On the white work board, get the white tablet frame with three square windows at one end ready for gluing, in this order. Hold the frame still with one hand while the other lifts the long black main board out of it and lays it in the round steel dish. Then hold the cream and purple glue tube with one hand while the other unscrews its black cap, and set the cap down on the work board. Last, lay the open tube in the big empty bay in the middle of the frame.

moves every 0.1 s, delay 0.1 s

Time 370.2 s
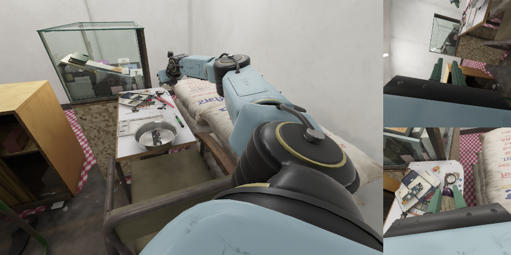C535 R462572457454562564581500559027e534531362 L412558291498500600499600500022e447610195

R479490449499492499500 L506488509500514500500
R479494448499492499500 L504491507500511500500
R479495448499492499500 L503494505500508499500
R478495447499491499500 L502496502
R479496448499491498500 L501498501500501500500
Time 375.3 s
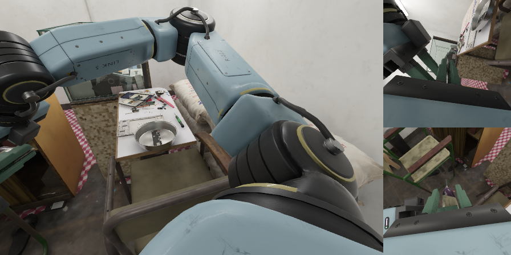C535 R406551312432572513519500598040e500509353 L418557314519499598500600500005e441602209

R520469496500500498500 L500526499
R525475495499500494500 L500519500
R528491495497500488500e511488498 L500509500
R529503495497500485500 L500502500501500510500
R527505495497499486500 L500500500505500529500e491498494
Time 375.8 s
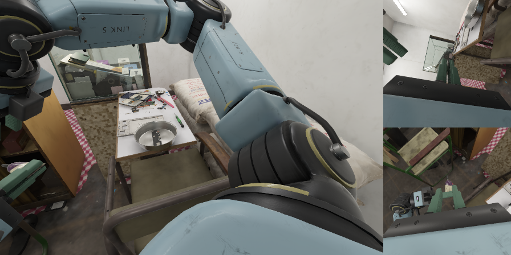C535 R421543309445583510519500598024e507503353 L418565314519500598488599502005e443604205

R523505495498499488500 L500500500508500541500
R518504496498500490500 L500500500509501544500
R511503497494509494500 L500500500508501545500
R504501500487525499500 L500500500508500545500
R501500500483536502500 L500500500509500546500e487496491
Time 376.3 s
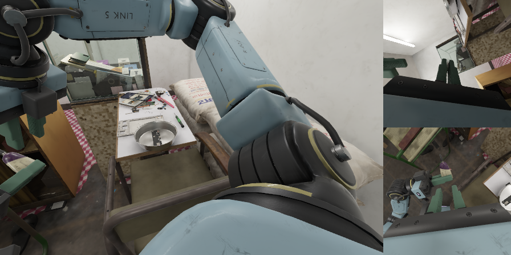C535 R428544307456589508535509593024e508502353 L418565314519500598423563515005e434602200

R500500500481539503500 L500500499509500545500
R500500500481539504500e502496498 L500499500509500545500
R500500501481539504500 L500500500509501545500
R500500500481539504500 L500500500509501546500
R500501500481539503500 L499500500508500545500
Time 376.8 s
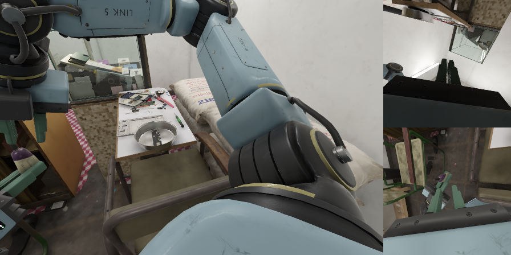C535 R428544307456589508584538538024e508501352 L418565314519500598404480519005e426598195

R500500500481540503500e500495498 L500500500506500535500
R500500500481540503500 L500500499503500516500
R500499500485530503500 L500500500501500504500
R500500500493514501500
R500500500
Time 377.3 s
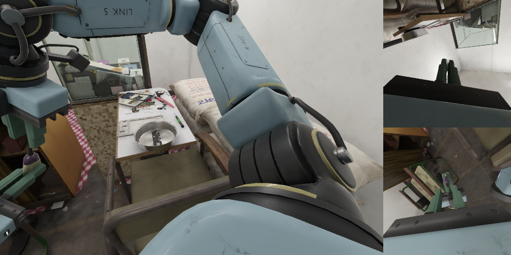C535 R428544307456589508586544475024e508500352 L418566314519501598415450517005e424597193

hold
hold
R496510500501500503496
R491519500501500505500
R489521501501500504500
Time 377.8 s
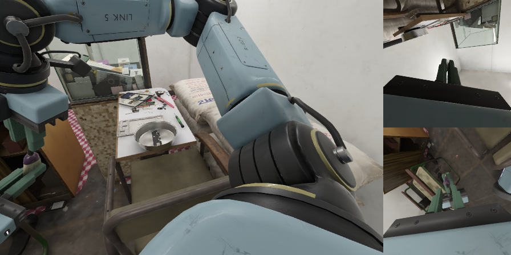C535 R426548307453588509584548475020e507501352 L418566314519501598415450517005e424597193

R491517501
R495510501
R498504500
hold
R500499500500500500480
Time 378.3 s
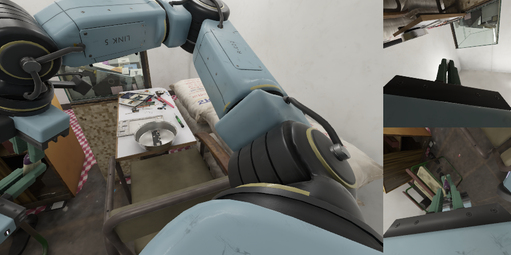C535 R424553308452587510584549475019e505503353 L418566314519501598415450517005e424597193

hold
hold
R500500500
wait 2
R500500500510480498500e502497499
R500500500521460496500
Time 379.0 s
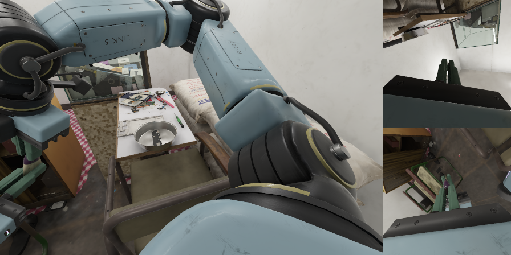C535 R424553308452587510585549479009e506503352 L418566314519501598415450517005e424597193

R500499500526453495500
R500500500526453495500
R500500500526453495500e501498499
R500500500526453495500
R500499500525454495500
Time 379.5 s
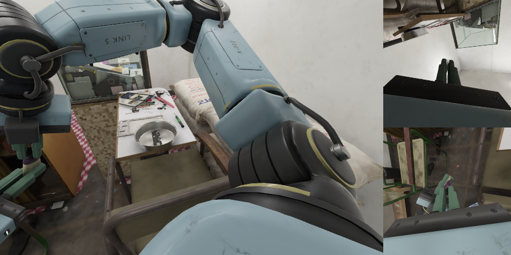C535 R424553308452587510565528571009e506502352 L418565314519501598415450517005e424597193

R499499500525453495500e500499500
R499500500526453495500
R500500500526453496500
R500500500526453495500e501500500
R500500500526453495500
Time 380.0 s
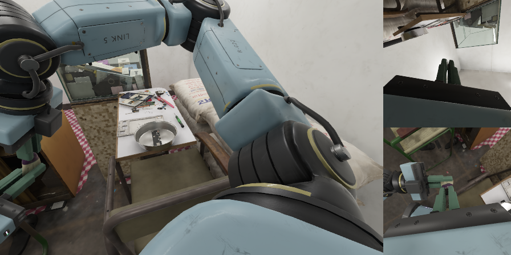C535 R424553308452587510484480597009e506503352 L418565313519500598415450517005e424597193

R499499499525453495500
R500500499525453495500e501498500 L500500500
R500500499526453495500
R500500499526453495500
R500500500526453495500
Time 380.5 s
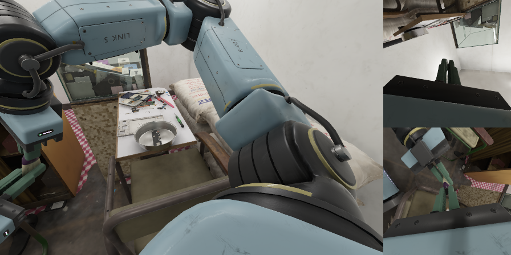C535 R424553308452587510416451522009e505502352 L418565313519500598415450517005e424597193

R500500500526453495500e501499500
R500500500526453495500
R500500500526453494500
R500500500525453494500e501499500
R500500500525453495500
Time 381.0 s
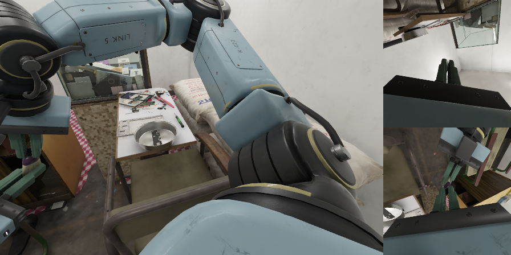C535 R424553308452587510430469436009e506502352 L418565313519501598415450517005e424597193

R500500500526453495500
R500500500526453495500e500499499
R500500500526453495500
R500499500526453495500
R500500501526453495500e501499500
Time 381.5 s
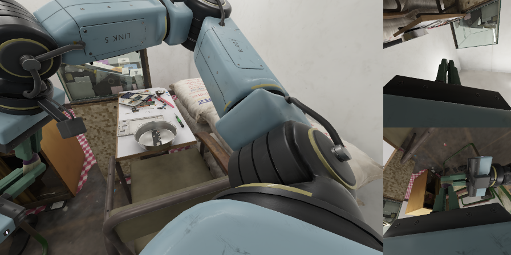C535 R424553308451587510508516402009e506503352 L418565314519501598415450517005e423597193

R500500501524457495500
R500500500515474497500
R500500500505491499500
R500500500501498500500
hold
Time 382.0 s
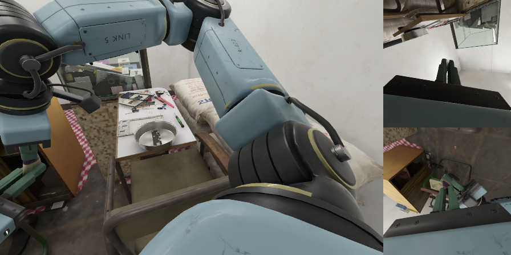C535 R424553308452587510554539425009e506502352 L418565314519501598415450517005e424597193

hold
R500500501500500500510
R500500501500500500507
hold
hold
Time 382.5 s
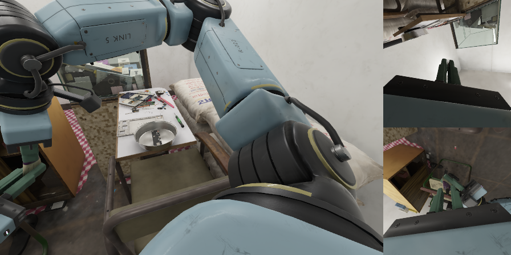C535 R424553308451587510555539426016e506503352 L418565313519501598415450517005e424597193

R500500500498504500500
R500500500490519502500
R500500499481535504500
R500500500476543505500e501498499
R500500500475544505500
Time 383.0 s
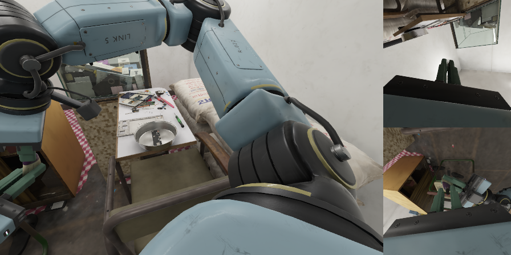C535 R424553308451587510514519403016e506502352 L418565313519501598415450517005e424597193

R500499500475545505500
R500500500476545505500
R500500500476545505500e500498499
R500500500475544505500
R500500500475544505500
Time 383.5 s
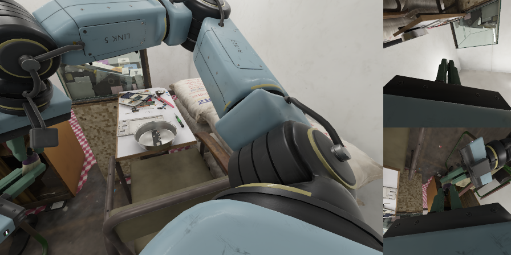C535 R424552308452587510443478421016e506502352 L418565313519501598415450517005e424597193

R500500500476544505500e499499500
R500500500476544505500
R500500500475545505500
R500501500475545505500e500499499
R500500500476545505500
